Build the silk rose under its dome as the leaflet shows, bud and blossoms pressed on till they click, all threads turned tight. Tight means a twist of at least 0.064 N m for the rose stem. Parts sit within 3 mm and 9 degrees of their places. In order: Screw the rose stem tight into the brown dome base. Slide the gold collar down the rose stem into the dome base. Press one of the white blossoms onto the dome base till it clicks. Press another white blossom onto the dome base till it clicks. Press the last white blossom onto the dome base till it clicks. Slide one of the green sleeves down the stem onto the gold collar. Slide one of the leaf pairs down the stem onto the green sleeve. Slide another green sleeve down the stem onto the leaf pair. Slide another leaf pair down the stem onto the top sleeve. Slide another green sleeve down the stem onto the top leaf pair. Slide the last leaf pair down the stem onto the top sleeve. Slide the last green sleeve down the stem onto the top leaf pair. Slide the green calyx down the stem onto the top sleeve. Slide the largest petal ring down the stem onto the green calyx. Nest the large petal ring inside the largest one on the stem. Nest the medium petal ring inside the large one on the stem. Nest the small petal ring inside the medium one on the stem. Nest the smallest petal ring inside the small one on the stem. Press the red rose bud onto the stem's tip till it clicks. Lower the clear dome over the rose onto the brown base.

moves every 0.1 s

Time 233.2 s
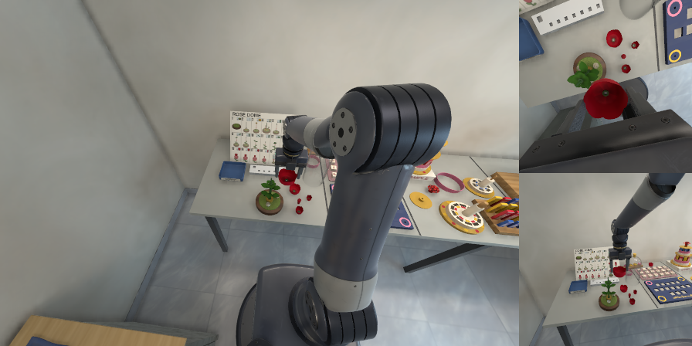C550 R524640364500600499600500491074e535532296 E506550

R474501514
R476500513
R477501512
R485503508
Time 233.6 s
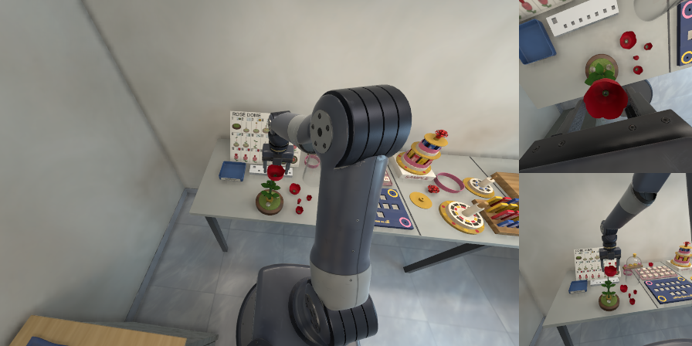C550 R513641370500600499600500491074e530535302 E506550

R493506504
R498508501
R500507499
R501506499
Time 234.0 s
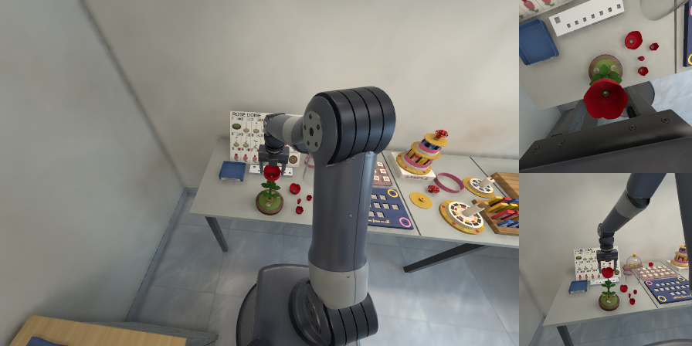C550 R510644371500600499600500491074e529537304 E506550

R501507499
R501507499
R501506499
R501503499
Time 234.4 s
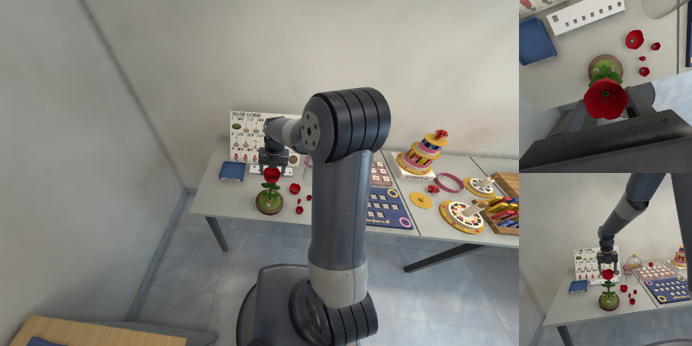C550 R510647371500600499600500491074e528538306 E506550

hold
hold
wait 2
R501505499
R501511499
